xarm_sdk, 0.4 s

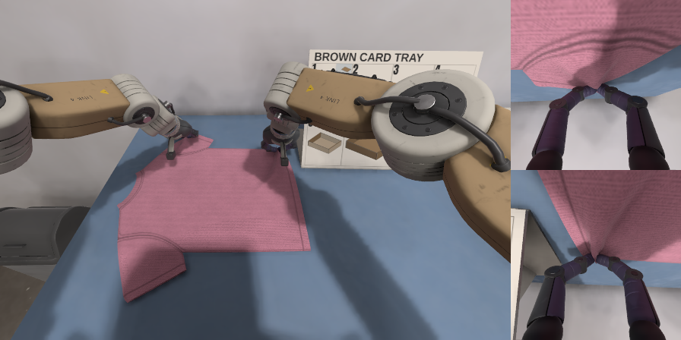R 631 -63 814, 51 0 -86, -1 100 -1, 0, tips 0 -9 144, 0 7 144. L 699 225 813, 69 1 -73, -1 100 0, 0, tips 0 9 144, 0 -6 143. Base. Head 0 45. Camera 117 1 1244, 70 0 -71, 0 -100 0
right.set_servo_cartesian([631.0, -63.1, 814.4, -179.4, 30.5, -179.0])
right.set_gripper_position(0)
right.move_thumb(0.0, -8.8, 143.8)
right.move_index(0.0, 7.0, 143.5)
left.set_servo_cartesian([699.5, 224.8, 813.4, 179.6, 43.4, -179.8])
left.set_gripper_position(0)
left.move_thumb(0.0, 9.1, 144.0)
left.move_index(0.0, -5.9, 143.1)
base.move(0.0, 0.0, 0.0)
head.move(0.1, 45.0)

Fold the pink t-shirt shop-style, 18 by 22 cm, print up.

right.set_servo_cartesian([626.8, -63.4, 821.8, -179.9, 30.3, -179.2])
right.move_thumb(0.0, 16.1, 128.9)
right.move_index(0.0, -28.0, 119.1)
left.set_servo_cartesian([690.0, 226.4, 832.4, 179.9, 43.1, -179.7])
left.move_thumb(0.0, -15.2, 129.1)
left.move_index(0.0, 26.6, 120.7)
base.move(0.0, 0.2, 0.0)
